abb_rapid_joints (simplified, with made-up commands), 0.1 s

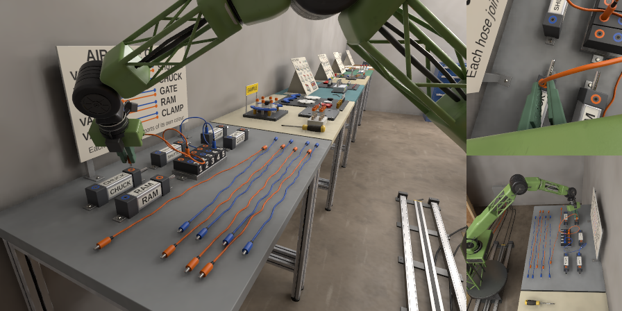R joints -19 48 73 -35 59 98, 1027 200 69, 24 -44 -87, -88 -48 0, 11. Torso joints 541. Base. Camera 472 704 371, 41 -83 -37, -90 -44 1
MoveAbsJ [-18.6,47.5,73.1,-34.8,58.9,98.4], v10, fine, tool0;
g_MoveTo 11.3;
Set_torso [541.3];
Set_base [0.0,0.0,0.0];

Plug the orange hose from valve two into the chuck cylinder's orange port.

MoveAbsJ [-18.6,47.8,73.1,-34.9,58.7,98.6], v20, fine, tool0;
g_MoveTo 0.4;
Set_base [0.0,-0.1,0.0];
